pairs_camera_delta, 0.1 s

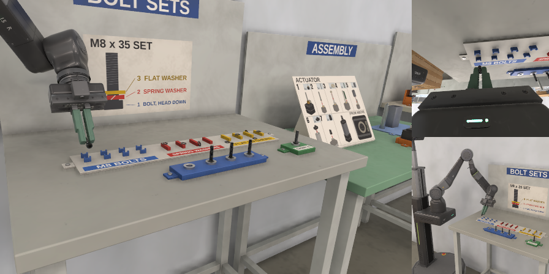R -254 1 645, 30 92 -26, 83 -12 55, 6. Base. Camera 1116, 6 -96 -29

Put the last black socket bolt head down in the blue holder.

position x=+18 y=-10 z=-7 rotation rx=+7.5 ry=-1.1 rz=+5.0 grip=-6 | base forward=+0 left=+0 turn_left=+0.0
